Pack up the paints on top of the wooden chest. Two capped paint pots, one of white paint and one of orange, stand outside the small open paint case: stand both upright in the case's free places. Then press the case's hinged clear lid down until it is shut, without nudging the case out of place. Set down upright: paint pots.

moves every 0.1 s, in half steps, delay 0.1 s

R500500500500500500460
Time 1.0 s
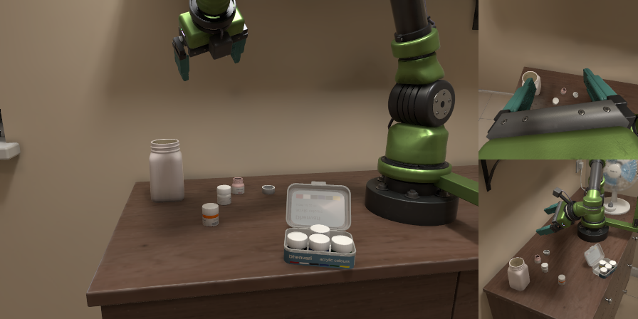C514 R481497424489553584590470531094e554443406

R499516494498496501460
R499538485494490506460
R498564476489482508500
R498586467484476509460
R500598462482474510474
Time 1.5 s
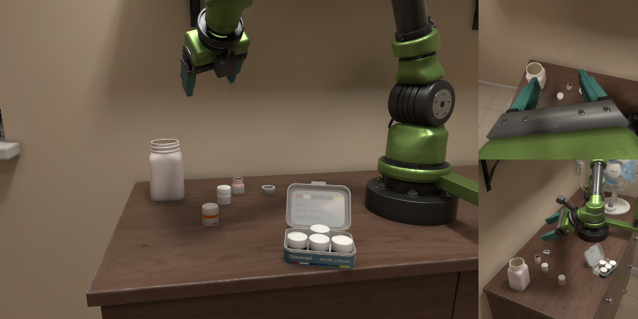C514 R480508420478557579588475542069e555442406

R499600460482472510500
R496600459481472508500
R497600461481472506500
R498598462481472506500
R497592465481474506500
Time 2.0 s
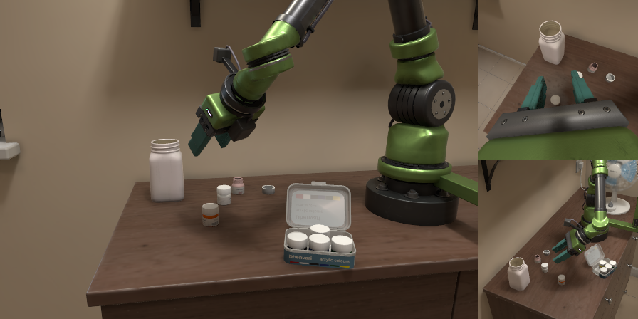C514 R480535409455566560575491566050e553443405

R498576471483480502500
R499554482489486501500
R500530491494492501500
R500510496
hold
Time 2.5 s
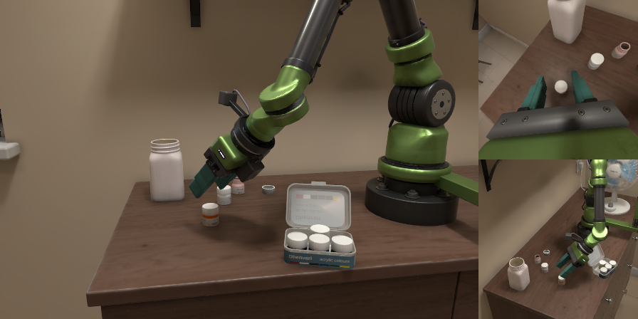C514 R479551403446571546564500576050e547446403

hold
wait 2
R497514504
R496528505
R499532503
R500528500
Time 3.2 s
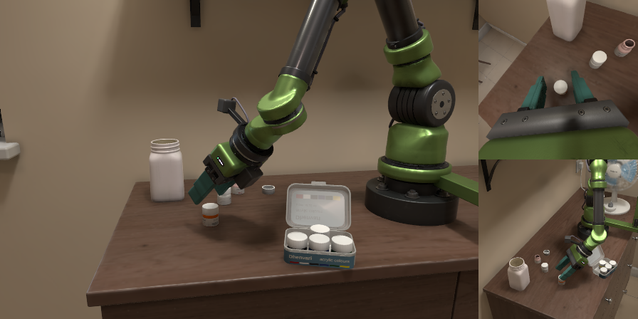C514 R479555404446571546565500576050e545448402

R501516502
hold
R500500500
R500500500500500500474
hold
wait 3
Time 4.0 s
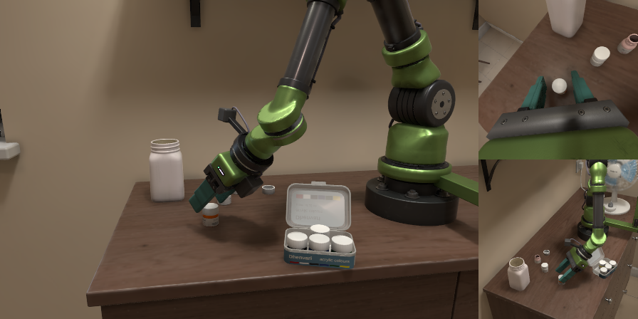C514 R479558404446571546565500576050e542450400

hold
hold
hold
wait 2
R509480495
R519460490500502500500
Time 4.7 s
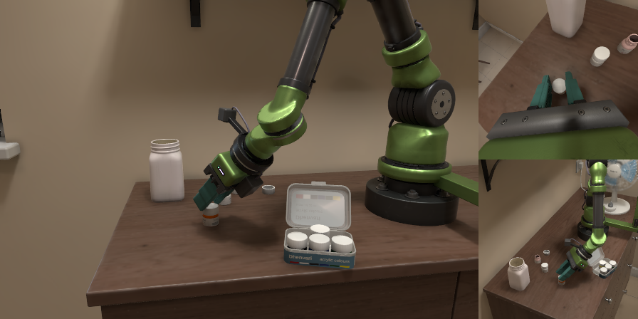C514 R479557404446571546565500576029e542450400

R542450477500504500500
R562446467500506500500
R573448463502508499500
R579454462502508499500
R583460460500508500500
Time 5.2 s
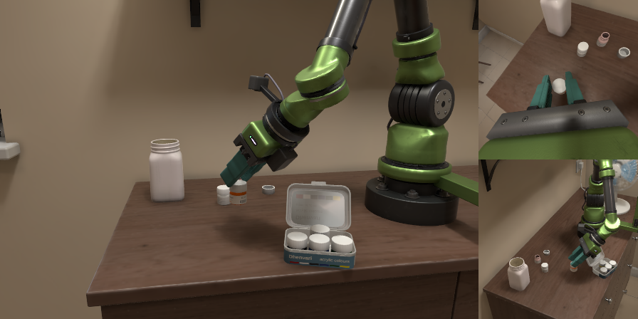C514 R494543396448571548568500573029e556442403

R584466457500508500500
R585472456502508499500
R585478456502508499500
R587490455499508498500
R585506456499508498500
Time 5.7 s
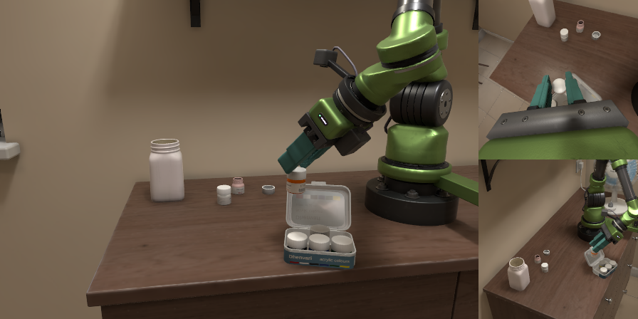C514 R518535384451570552573500569029e567439404

R571530464500506500500
R554548473500506500500
R531550486
R512538493499504498500
R504520498
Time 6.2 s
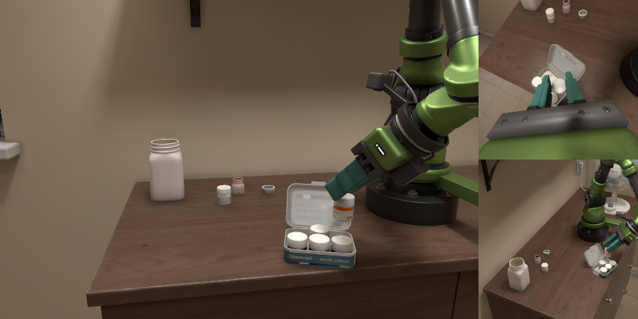C514 R532544377454570554576500565029e564442395

R499506498500500500500
hold
hold
R496510502
R493522504
R495530503
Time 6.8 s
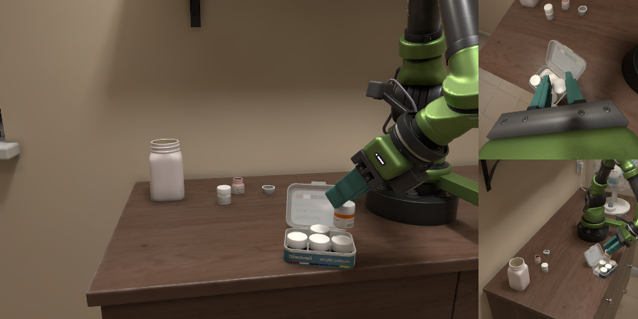C514 R532547377454571554577500564029e562444392

R498534501
R500534500
R500530500
R500522500
R500514500500500500510
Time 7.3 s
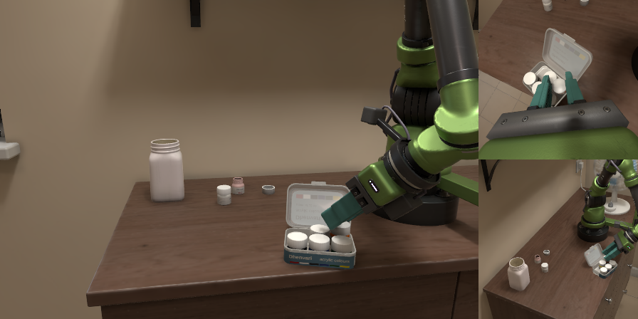C514 R531556377454570555577500564029e557448386

R500506500500500500507
hold
hold
R500500500
hold
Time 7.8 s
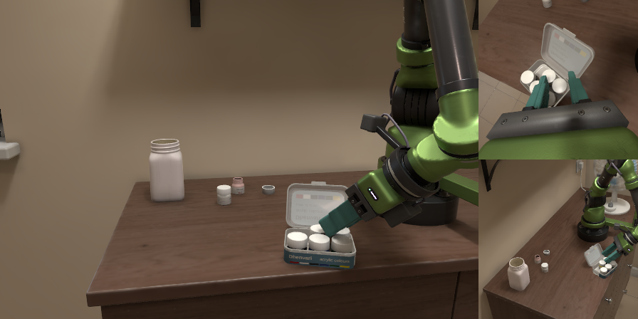C514 R531557377454570554577500564039e556449384

hold
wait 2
R498476501499504498500
R497448506499506498500
R484430520497510499500
R468426538497514499514
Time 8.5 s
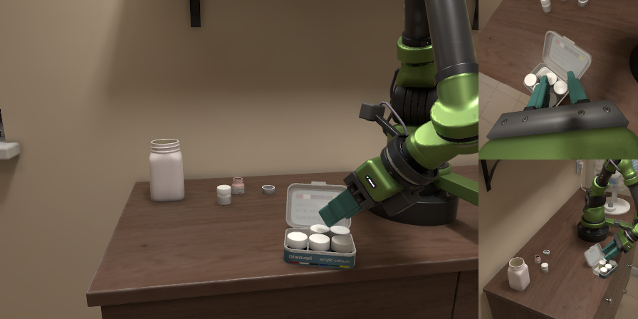C514 R531552378456571555578500563036e559446389

R453436555499514498500
R443452567499514498500
R440468574497514499500
R437480577497514499500
R434492579500514500500
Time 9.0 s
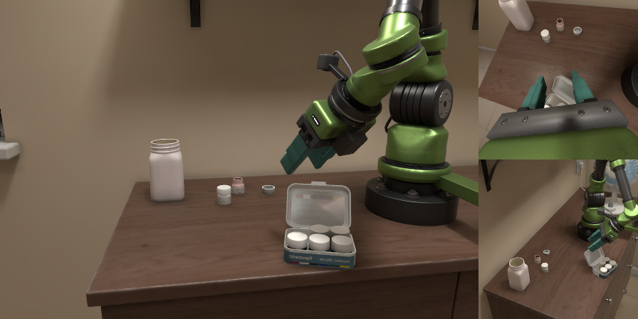C514 R518537393465573558586500552050e567439406

R433500577500514500500
R434508576497514499500
R434516576497514499500
R435526574498514501500
R436534571498514501500
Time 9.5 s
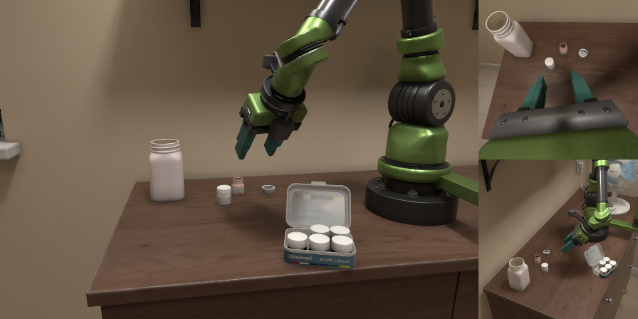C514 R500537415475575561592499539050e562440410

R444544564497514499500
R454552554497512499500
R470548532498510501500
R486538512498506501500
R496522505
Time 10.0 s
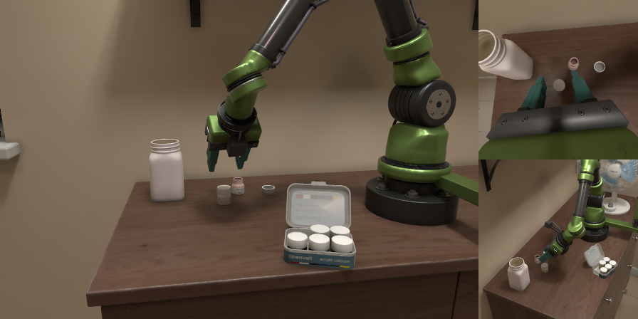C514 R486549431483577562596499527050e545446409

hold
hold
hold
hold
R499514498
R500528500
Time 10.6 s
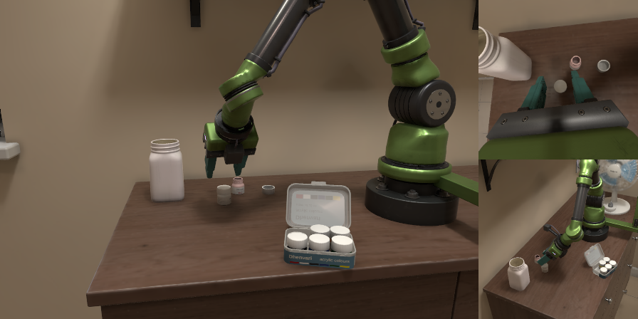C514 R486552432483577562596500526050e543447409

R500530500
R500524500
R500514500
hold
hold
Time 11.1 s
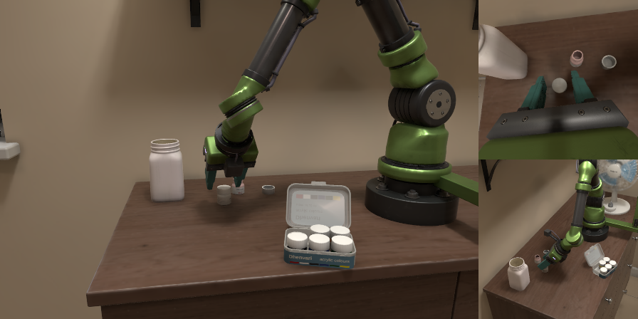C514 R486558432483577562596500526050e539450407

R500500500500500500474
hold
hold
hold
hold
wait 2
